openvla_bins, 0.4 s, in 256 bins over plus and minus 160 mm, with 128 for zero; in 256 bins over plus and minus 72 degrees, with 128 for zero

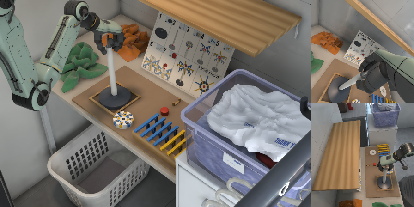R -182 -218 1951, 3 74 67, 82 -40 41, 29, tips 19 32 148, 31 80 150, 8 80 150, -14 48 79. Camera 1437, -3 -73 -68

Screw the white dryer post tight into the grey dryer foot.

128 128 128 127 89 92 64 128 128 128 128 128 128 128 128 128 128 128 128
